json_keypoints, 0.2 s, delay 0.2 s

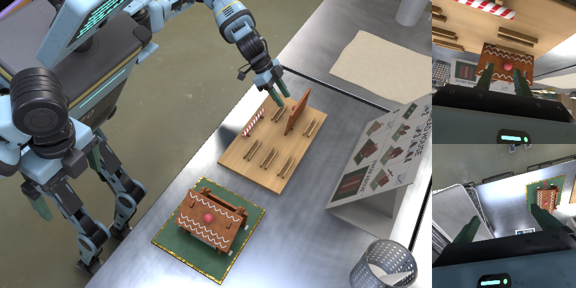R 378 -310 427, 1 0 -100, 0 100 0, 110. L 497 452 104, 69 2 -72, -4 100 -1, 42. Base. Camera 767 -546 1045, -29 57 -77, 85 52 7
{"right": {"points": [377.3, -310.8, 547.4, 378.5, -375.2, 427.2, 378.3, -245.2, 427.7]}, "left": {"points": [414.3, 449.7, 190.4, 495.9, 483.0, 103.4, 498.4, 421.2, 104.0]}, "base": [0.0, 0.0, 0.000]}

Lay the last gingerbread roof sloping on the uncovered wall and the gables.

{"right": {"points": [378.1, -310.9, 547.1, 379.2, -375.5, 426.8, 379.1, -245.5, 427.3]}, "left": {"points": [423.4, 469.7, 173.9, 508.8, 499.7, 89.3, 508.6, 437.9, 89.8]}, "base": [-0.1, 0.2, 0.000]}
